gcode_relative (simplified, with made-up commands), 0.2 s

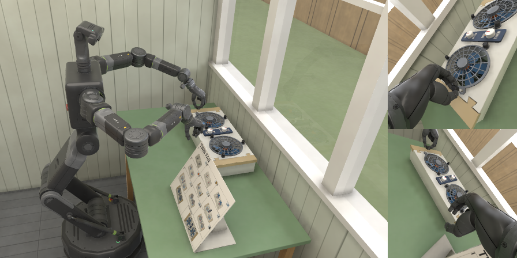R 485 -257 1033, 0 0 -100, 86 50 0, 30, tips 15 25 124, 23 69 125, 7 69 125, -10 41 66, -22 40 59. L 655 167 954, 1 2 -100, -87 50 0, 8, tips 15 -34 124, 24 -57 125, 6 -57 126, -10 -43 56, -22 -42 51. Base. Camera 18 -1624 2006, 28 79 -54, 96 -29 6

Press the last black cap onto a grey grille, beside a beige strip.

T1 G91 G1 X0.0 Y0.0 Z0.0 A0.0 B0.0 C0.0 S29.9
T2 G91 G1 X-0.9 Y-1.1 Z-7.1 A1.3 B-1.3 C0.0 S0.0
